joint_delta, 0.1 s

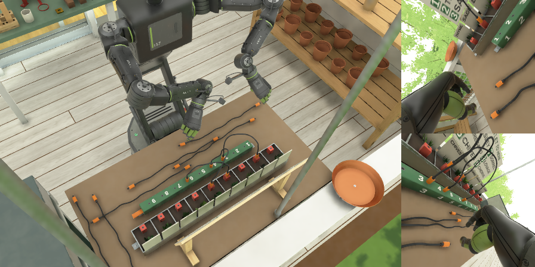R joints 88 10 -112 99 56 -112 118, 458 -108 907, -6 -40 -91, 82 -54 18, 14, tips 15 26 124, 15 68 126, 7 43 74, -10 40 66, -21 39 60. L joints 102 52 -125 119 39 -72 75, 478 281 918, 1 37 -93, -100 4 0, 15, tips 15 -26 124, 15 -68 126, 6 -44 75, -10 -40 66, -21 -39 60. Torso joints 445. Base. Camera 1141 -536 2206, -43 31 -85, 55 83 3

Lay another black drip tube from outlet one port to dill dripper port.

R515476467488523503435499t500500500i500501500m500500500r500500500l500500500 L468474504515459411505499t500500500i500500500m500500500r500500501l500500500 T497 B500500500
